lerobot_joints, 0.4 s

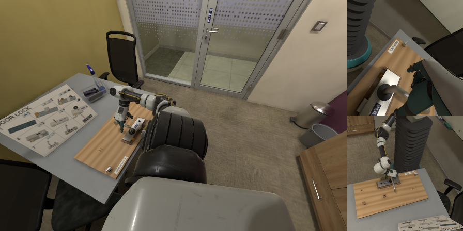R joints 13 51 67 86 -90 -94, 366 -502 133, 2 -1 -100, 25 97 0, 71, tips 15 -12 123, 15 105 124, 6 44 74, -10 41 66, -21 39 59. Torso joints 448. Base. Head -83 51. Camera 0 -82 795, 7 -62 -78, -99 -12 0
{"j1.pos": 13.1, "j2.pos": 51.5, "j3.pos": 66.9, "j4.pos": 86.4, "j5.pos": -89.6, "j6.pos": -94.3, "grip.pos": 74, "thumb_x.pos": 14.7, "thumb_y.pos": -11.5, "thumb_z.pos": 123.1, "index_x.pos": 15.0, "index_y.pos": 105.2, "index_z.pos": 123.8, "middle_x.pos": 6.0, "middle_y.pos": 43.7, "middle_z.pos": 74.2, "ring_x.pos": -9.9, "ring_y.pos": 40.8, "ring_z.pos": 65.5, "little_x.pos": -21.2, "little_y.pos": 39.3, "little_z.pos": 59.3, "t1.pos": 448.4, "forward.pos": 0.0, "left.pos": 0.0, "turn_left.pos": 0.0, "pan.pos": -83.2, "tilt.pos": 50.8}

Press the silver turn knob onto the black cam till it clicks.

{"j1.pos": 8.8, "j2.pos": 52.9, "j3.pos": 75.9, "j4.pos": 89.0, "j5.pos": -85.2, "j6.pos": -73.7, "grip.pos": 45, "thumb_x.pos": 14.8, "thumb_y.pos": 8.2, "thumb_z.pos": 124.4, "index_x.pos": 15.0, "index_y.pos": 83.3, "index_z.pos": 125.2, "middle_x.pos": 6.0, "middle_y.pos": 43.7, "middle_z.pos": 74.0, "ring_x.pos": -10.0, "ring_y.pos": 40.8, "ring_z.pos": 65.6, "little_x.pos": -20.9, "little_y.pos": 39.3, "little_z.pos": 59.4, "t1.pos": 448.4, "forward.pos": 0.0, "left.pos": 0.0, "turn_left.pos": 0.0, "pan.pos": -83.1, "tilt.pos": 50.8}
